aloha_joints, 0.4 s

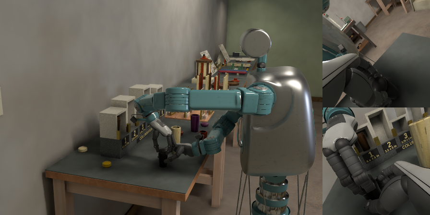R joints 48 -11 -90 83 -35 -82 159, 469 200 26, 59 70 -39, 77 -64 1, 33, tips 16 21 124, 21 69 125, 5 69 125. L joints 104 28 -108 75 121 -103 -141, 471 205 66, 0 -1 -100, 99 -11 0, 31, tips 15 -24 124, 21 -70 125, 4 -69 125. Torso joints 238. Base. Camera 42 1526 612, 31 -92 -25, -95 -32 1
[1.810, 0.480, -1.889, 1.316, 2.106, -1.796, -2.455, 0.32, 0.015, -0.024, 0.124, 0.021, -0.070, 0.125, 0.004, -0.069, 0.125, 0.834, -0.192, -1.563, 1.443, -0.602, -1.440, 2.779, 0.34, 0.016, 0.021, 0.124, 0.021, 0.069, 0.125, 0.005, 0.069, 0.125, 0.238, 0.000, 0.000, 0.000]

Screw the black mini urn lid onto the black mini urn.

[1.826, 0.452, -1.916, 1.329, 2.067, -1.821, -2.563, 0.17, 0.018, -0.038, 0.121, 0.020, -0.059, 0.122, 0.004, -0.064, 0.123, 0.834, -0.188, -1.562, 1.449, -0.601, -1.440, 2.777, 0.19, 0.016, 0.037, 0.120, 0.021, 0.062, 0.123, 0.004, 0.063, 0.123, 0.238, 0.000, 0.000, 0.000]
